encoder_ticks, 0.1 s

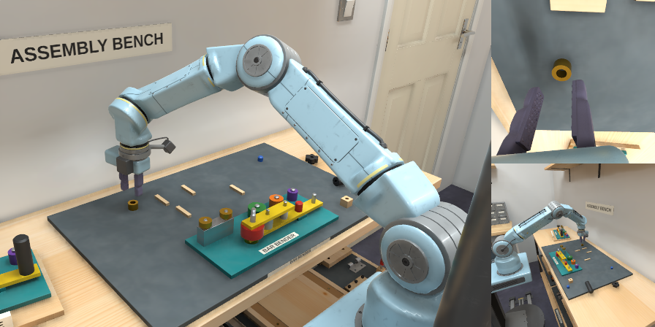R joints 4 58 30 71 -48 69 -94, 687 127 68, 0 0 -100, -97 -25 0, 33. Torso joints 497. Base. Camera -161 614 622, 64 -63 -44, -68 -73 5
2089,2703,2390,2853,1497,2835,980,33,497,0,0,2048

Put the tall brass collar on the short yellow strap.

2087,2719,2385,2854,1496,2816,989,33,497,0,0,2048
